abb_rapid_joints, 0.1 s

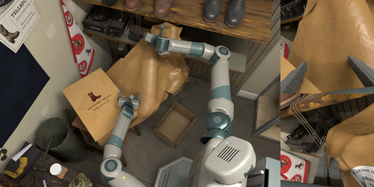R joints 65 85 -53 105 -143 76 -76, 614 -750 1019, 59 -62 -51, -79 -32 -52, 2. L joints 83 -13 -107 69 54 -17 -151, 608 -423 802, 25 -82 -51, -97 -21 -14, 109. Torso joints 578. Camera 290 192 2000, 18 -46 -87, -94 -34 -2
T_ROB_R: MoveAbsJ [64.8,85.0,-53.1,104.8,-143.1,76.2,-75.6], vmax, fine, tool0;
T_ROB_R: g_MoveTo 1.7;
T_ROB_L: MoveAbsJ [82.8,-13.3,-106.8,69.5,54.4,-17.0,-150.8], vmax, fine, tool0;
T_ROB_L: g_MoveTo 109.0;
Set_torso [578.4];

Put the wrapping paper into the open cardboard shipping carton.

T_ROB_R: MoveAbsJ [64.3,84.5,-53.4,105.5,-145.2,77.0,-73.8], vmax, fine, tool0;
T_ROB_R: g_MoveTo 0.1;
T_ROB_L: MoveAbsJ [83.4,-11.7,-106.0,72.0,54.7,-18.6,-149.4], vmax, fine, tool0;
T_ROB_L: g_MoveTo 108.9;
